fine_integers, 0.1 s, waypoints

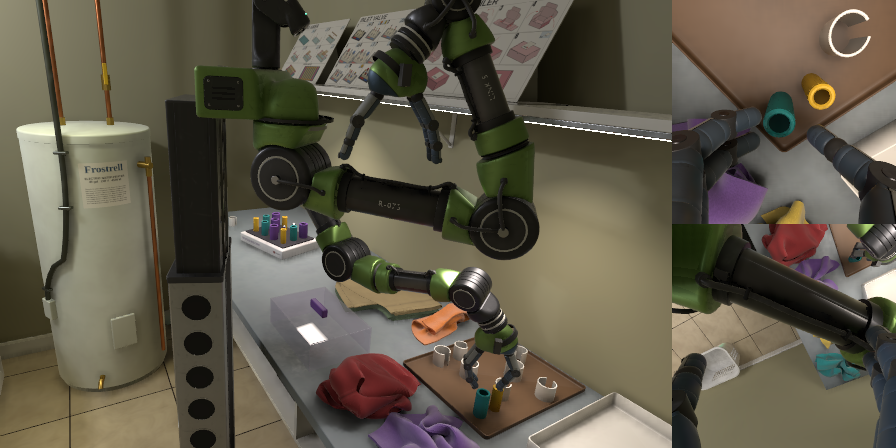R 233 -344 1480, 0 0 -100, 100 0 0, 126, tips 0 -75 146, 12 74 147, -12 74 147. L 537 -250 945, 0 0 -100, 92 -39 0, 38, tips 0 28 145, 12 -27 146, -12 -27 147. Base. Camera 37 -1031 1590, 15 94 -32, 99 -15 5
23274,-34386,147950,-22197,-22196,33,12610,0,-7484,14559,1152,7362,14675,-1151,7362,14675,53717,-24978,94483,-26148,-17355,59,3760,0,2791,14528,1151,-2672,14632,-1152,-2687,14653,0,0,0

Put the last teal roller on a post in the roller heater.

23296,-34403,147945,-22204,-22202,32,12610,0,-7483,14560,1152,7360,14675,-1152,7360,14675,53762,-25007,94469,-26165,-17376,60,3677,0,2736,14576,1151,-2606,14623,-1151,-2718,14660,16,-36,-2
